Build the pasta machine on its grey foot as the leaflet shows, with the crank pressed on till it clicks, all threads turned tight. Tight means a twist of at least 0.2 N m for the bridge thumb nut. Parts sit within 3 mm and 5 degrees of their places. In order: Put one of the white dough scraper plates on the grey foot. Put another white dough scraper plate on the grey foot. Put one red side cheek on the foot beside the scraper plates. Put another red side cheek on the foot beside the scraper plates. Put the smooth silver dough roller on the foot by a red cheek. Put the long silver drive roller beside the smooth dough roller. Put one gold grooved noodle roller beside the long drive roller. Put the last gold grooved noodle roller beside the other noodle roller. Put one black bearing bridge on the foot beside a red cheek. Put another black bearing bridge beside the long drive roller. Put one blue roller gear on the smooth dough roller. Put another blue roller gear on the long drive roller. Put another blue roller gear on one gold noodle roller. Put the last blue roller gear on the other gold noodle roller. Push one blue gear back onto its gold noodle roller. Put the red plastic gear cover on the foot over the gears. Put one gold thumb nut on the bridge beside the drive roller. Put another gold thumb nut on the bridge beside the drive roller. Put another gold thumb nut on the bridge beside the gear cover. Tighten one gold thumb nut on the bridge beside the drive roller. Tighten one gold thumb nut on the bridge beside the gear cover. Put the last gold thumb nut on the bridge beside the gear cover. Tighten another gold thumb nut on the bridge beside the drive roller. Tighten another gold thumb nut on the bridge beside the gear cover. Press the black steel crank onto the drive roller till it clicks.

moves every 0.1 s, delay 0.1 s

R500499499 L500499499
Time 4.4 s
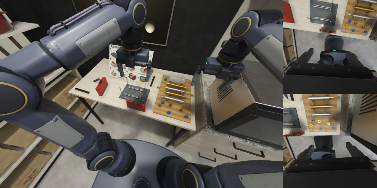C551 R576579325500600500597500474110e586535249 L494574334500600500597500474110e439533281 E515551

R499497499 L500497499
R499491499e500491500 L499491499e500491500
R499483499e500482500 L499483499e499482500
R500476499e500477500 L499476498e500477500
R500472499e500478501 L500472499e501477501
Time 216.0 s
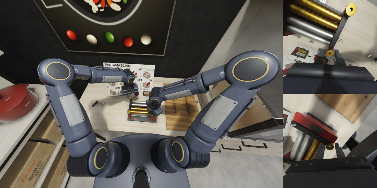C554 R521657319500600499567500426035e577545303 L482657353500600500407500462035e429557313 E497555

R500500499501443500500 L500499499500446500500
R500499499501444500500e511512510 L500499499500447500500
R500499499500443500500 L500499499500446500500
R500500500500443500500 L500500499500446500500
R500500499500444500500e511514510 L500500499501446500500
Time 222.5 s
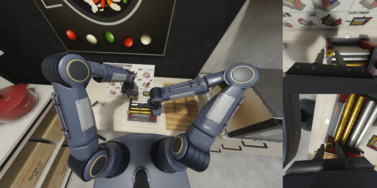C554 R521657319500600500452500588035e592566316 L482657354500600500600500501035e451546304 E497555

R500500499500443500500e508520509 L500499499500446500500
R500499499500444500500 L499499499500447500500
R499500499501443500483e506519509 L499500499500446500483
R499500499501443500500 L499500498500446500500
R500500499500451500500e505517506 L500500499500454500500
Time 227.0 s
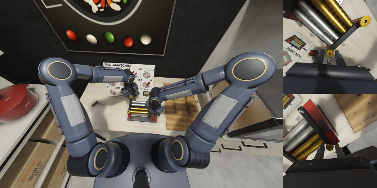C554 R521658319500600499591500460035e579548305 L482658353500600500429500430035e431555312 E497555

R499500499500443500500 L500499499500446500500
R500499499500444500500e512514510 L500499500500447500500
R500499499501443500500 L500499499500446500500
R500500499500444500500 L500499498500446500500
R500500499500444500500e511516510 L500499499500447500500
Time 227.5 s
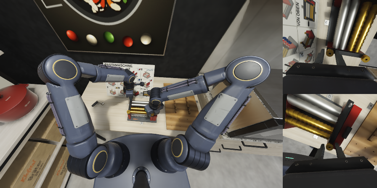C554 R521658319500600500581500559035e585554310 L482658353500600500521500402035e439551309 E497555

R500500499500444500500 L499499499500447500500
R500500499500445500500 L500499499500447500500
R499499499500443500500e510517510 L500499499500446500500
R499499499500443500500 L500500499500446500500
R500500499500444500500e510518509 L500500499500447500500
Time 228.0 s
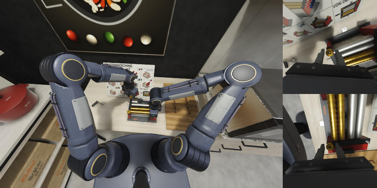C554 R521658319500600500491500600035e590563315 L482658354500600500593500463035e447547306 E497555

R500500499501443500500 L499500499500446500500
R500499499501443500500e509519508 L499499499500446500500
R499499499500444500500 L500499499500447500500
R500500499500444500500 L500499499500447500500
R500500499500444500484e507518508 L500499499500447500483
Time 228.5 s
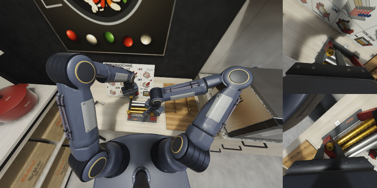C554 R521658319500600500410500543035e595572319 L482657353500600500582500557035e456545302 E497555

R500499499500443500500 L500499499500447500500
R499499499500452500500 L500500499500455500500
R499500499500489500500e501505502 L499500499501490500500
R499500499500531500500 L500500499501529500500
R500500500500553500500e496485494 L500500499500550500500
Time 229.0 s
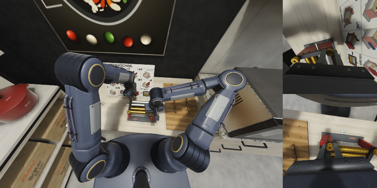C554 R521658319500600500400500504024e596576321 L482658353500600500555500583024e460544301 E497555

R500500500500557500500 L500500499500554500493
R500500499500557499494e493483494 L500500500500554500504
R500500499500558499500 L500500500500554500500
R501500499500557499500e492483492 L500500500500553500500
R501500499500556500500 L500500499500553499500
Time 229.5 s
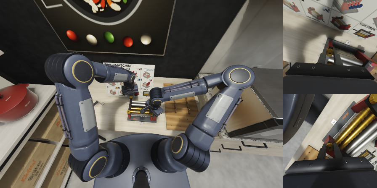C554 R521658319500600500444500583023e593568317 L482658354500600500600500509023e453545304 E497555

R501500499500557500500e491484492 L501500499500554499500
R501500499500556499500 L501500499500553500500
R501500499500556499500e490485494 L501500499500553500500
R501500499500556500500 L501500499500554500500
R501500499500557500500 L501500499500555500500
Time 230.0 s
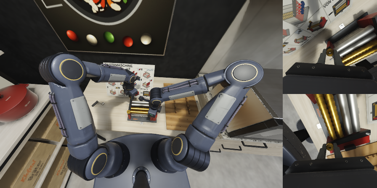C554 R521658319500600500553500585023e588558312 L482658354500600500554500416023e442549308 E497555

R501500499500556500500e490487493 L501500499500553500500
R501500498499557500500 L501500499500553500500
R501500498499557500500 L501500499500554500500
R500500498500555500500 L501500499499553500500
R500500498500557500500e489490493 L501500499499554500500e483513508
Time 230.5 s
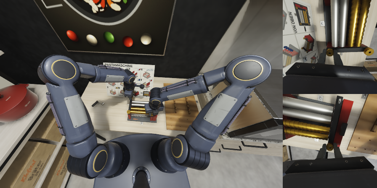C554 R521658319500600500600500498023e581550307 L482658354499600500460500408023e435554311 E497555

R500500498500557500500 L501500499500554499500
R500500498499557500512 L501500498500554499511
R500500498499556500500e490492494 L501500498500553500500
R500500498500550500500 L501500498500547500500
R500500499500511500500 L501500498500509500500
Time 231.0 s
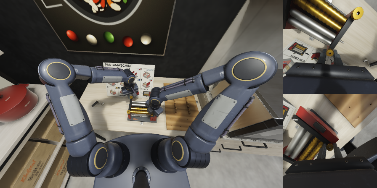C554 R521658319500600499558500419026e577546304 L482658353500600500404500472025e428558313 E497555

R500499499500468500500 L499500499500468500500
R500500499500447500500e511511510 L500499499500447500500
R500500499500443500500 L500499499500443499500
R500500499500443500500 L500500499500443500500
R500499500501443500500e512513509 L500500499500443500500
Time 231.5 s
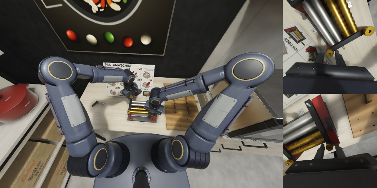C554 R521658319500600499598500480035e580549307 L482658353500600500449500414034e433555312 E497555

R500499499500443500500 L500499499500443500500
R500500499500443500500 L500499499500442500500
R500500499500443500500e511515510 L500499499500443500500
R500500499500442500500 L500499499500443500500
R500499499500444500500e511516510 L500499499500444500500
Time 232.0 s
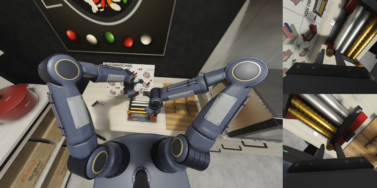C554 R521658319500600499566500575035e586557311 L482658353500600500549500413034e441550308 E497555

R499499499501444500500 L500499499500444500500
R500500499501443500500e510517509 L499499499500443500500
R500500499500442500500 L499500499500443500500
R500500499500444500500 L500500499500444500500
R499499499500444500500e508518509 L500499499500444500500
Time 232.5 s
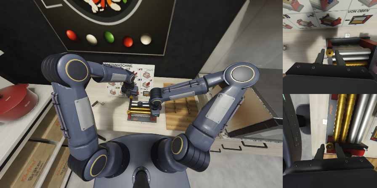C554 R521658319500600500478500598035e591564315 L482658353500600500599500488034e448547306 E497555

R499499499500444500500 L500499499500444500500
R499500499500444500483e508519509 L500499499500444500484
R500500499501443500500 L500499499500443500500
R500500499501447500500e506517507 L500500499500448500500
R500499499500467500500 L499500499500467500500
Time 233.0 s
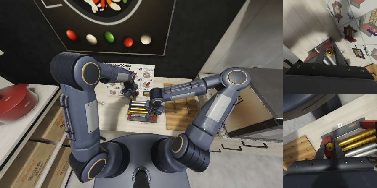C554 R521658319500600500403500523025e595574320 L482658353500600500554500584034e460544301 E497555

R500500498500488500500
L500499499501498500500
hold
R500500499500500500494 L500499499500500500494
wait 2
R500500499500524500500 L500499499500524500500
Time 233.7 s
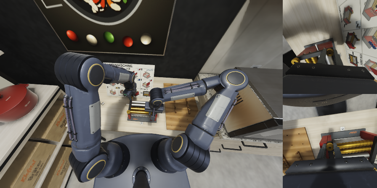C554 R521658319499600500401499512023e596576320 L482658353500600500544500590023e462544301 E497555

R500500499500547500500e495487495 L500499499500547500500
R500500499499555500500 L500499499500555500500
R500500499499557500500 L500499499500556500500
R500500499500558500500e492483493 L500499500500558500500
R500500499500557499500 L500499500500557500500
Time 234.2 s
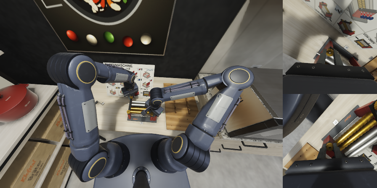C554 R521658319499600500443500582023e593567317 L482658353500600500596500527023e452546304 E497555

R500500499500557499500e491485494 L500499500500557500500
R500500499500556500500 L501499500500556500500
R500500499500557500500 L501499500500558500500
R500500499500557500500e490485493 L501499499500557500500
R500500499500558500500 L501499499500557500500
